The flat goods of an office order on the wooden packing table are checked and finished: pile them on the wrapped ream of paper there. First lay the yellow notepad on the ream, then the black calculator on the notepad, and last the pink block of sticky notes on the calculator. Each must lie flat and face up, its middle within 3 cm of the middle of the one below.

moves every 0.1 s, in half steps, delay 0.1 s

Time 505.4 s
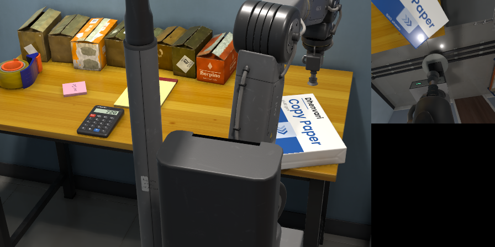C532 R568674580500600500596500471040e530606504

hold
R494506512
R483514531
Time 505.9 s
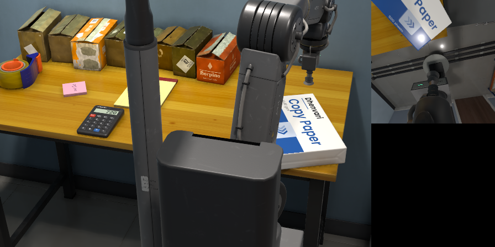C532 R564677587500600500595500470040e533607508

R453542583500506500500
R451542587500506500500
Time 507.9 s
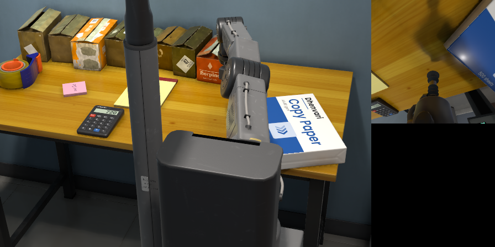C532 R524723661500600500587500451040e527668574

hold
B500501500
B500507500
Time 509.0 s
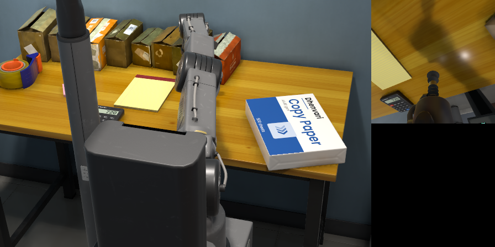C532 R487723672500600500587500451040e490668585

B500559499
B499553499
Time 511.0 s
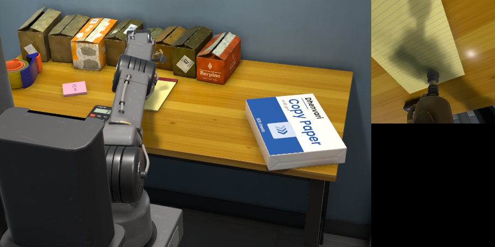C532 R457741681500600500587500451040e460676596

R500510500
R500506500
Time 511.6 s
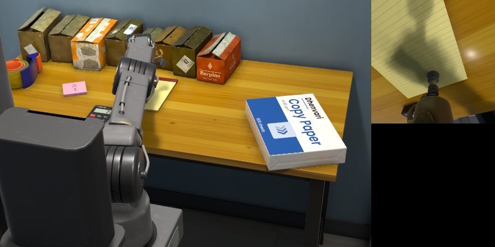C532 R457743681500600500587500451000e461674595

R515430473
R536424471500498500500
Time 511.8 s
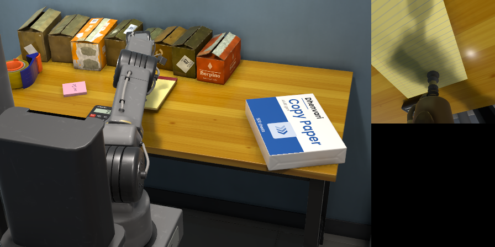C532 R457737678500600500587500451000e463664593

R561436465500496500500
R579456460500494500500
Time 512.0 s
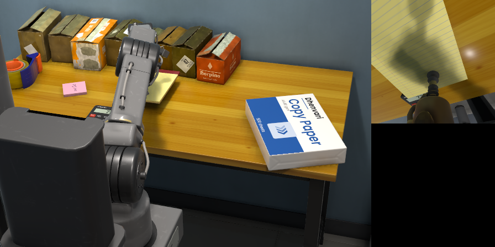C532 R462729675500600500588500452000e467656589

R591476459501494502500
R595486461500492500500
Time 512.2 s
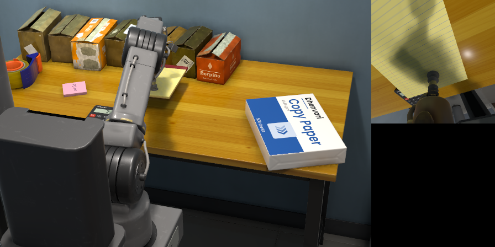C532 R472725670500600500589500454000e473650585

R595494461500490500500
R594498460500490500500e553478468
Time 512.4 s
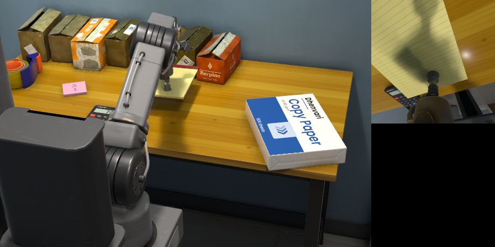C532 R485724664500600500591500458000e478647582

R593498455500490500500
R592498451502490499500
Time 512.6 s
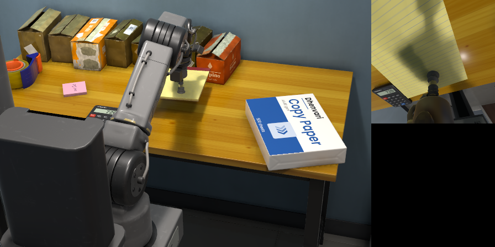C532 R493724661500600499592500461000e484644578

R590498447502490499500
R590498447500490500500
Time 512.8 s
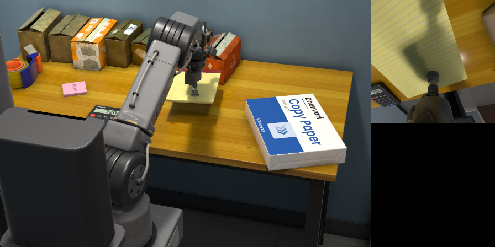C532 R503724655500600500594500465000e489642574

R591498449500488500500
R591498449500488500500
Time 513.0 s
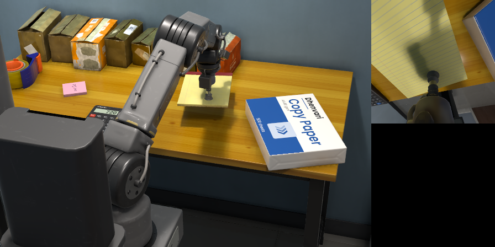C532 R516724647500600500595500470000e493640570

R592500446500490500500
R593500448502490499500
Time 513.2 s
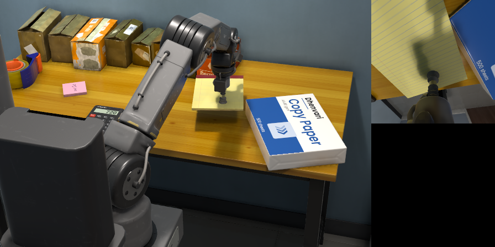C532 R526724641500600499597500474000e498640567

R591498449502490499500
R590498447500490500500
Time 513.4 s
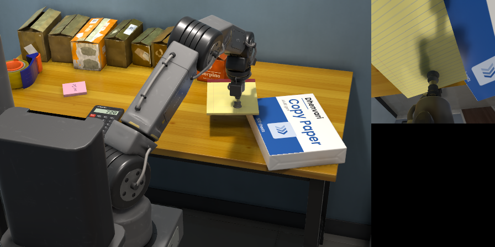C532 R533724637500600500597500477000e502640563

R590498447500488500500e545512466
R591500449500488500500
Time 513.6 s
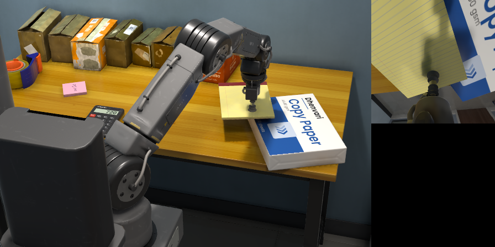C532 R544724631500600499598500481000e506641559

R591500449502490499500
R587498450502492499500
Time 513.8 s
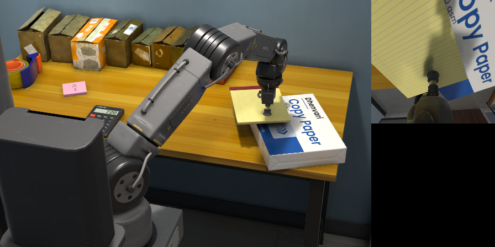C532 R554724625500600499599500486000e511643556

R579498455500494500500
R569500462500496500500
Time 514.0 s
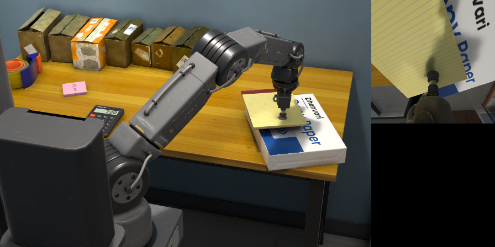C532 R563724619500600500599500489000e514645554

R548500471
R531498481502498499500
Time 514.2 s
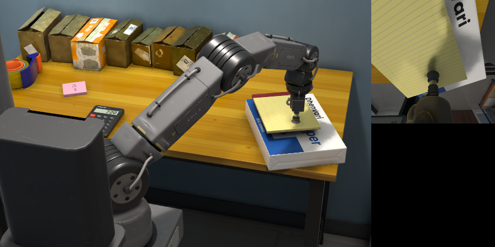C532 R571724615500600499600500490000e516647553

R516500491
hold
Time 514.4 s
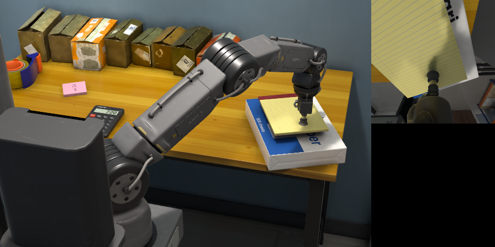C532 R573724614501600500600499491000e517648552

R500498500501500502500
hold
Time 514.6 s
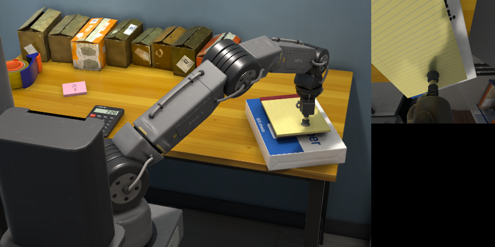C532 R573724614501600500600499491000e517648552

hold
R500510500500498500500
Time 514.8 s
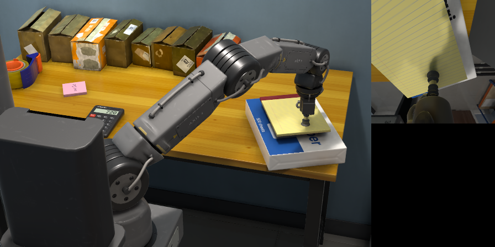C532 R573724614500600500600500491000e517648552

R500522500
R500524500503498501500
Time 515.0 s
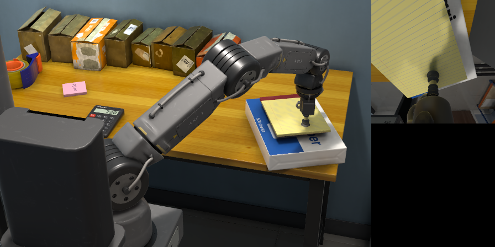C532 R573726614500600499600500492000e518649552

R500518500
R500514500
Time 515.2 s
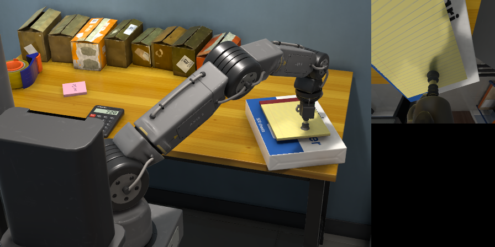C532 R573728614500600500600500493000e518650552

R500512500500500500530
hold
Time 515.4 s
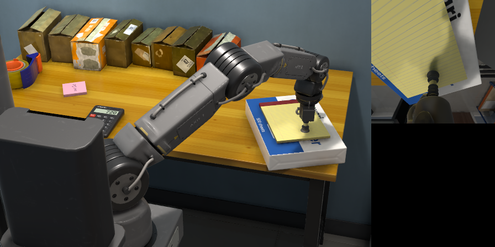C532 R573730614500600501600500493000e518651552

hold
hold
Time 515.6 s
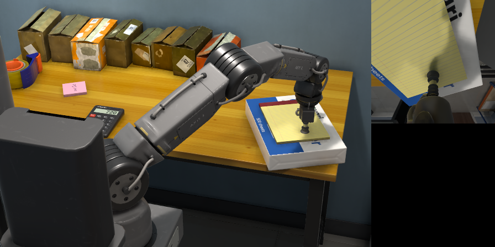C532 R573730614500600500600500493040e518651552

hold
hold
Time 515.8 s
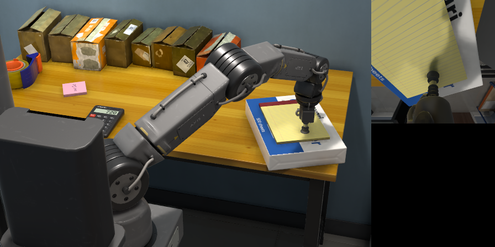C532 R573730614500600500600500493040e518651552

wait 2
R496478501
R485458506
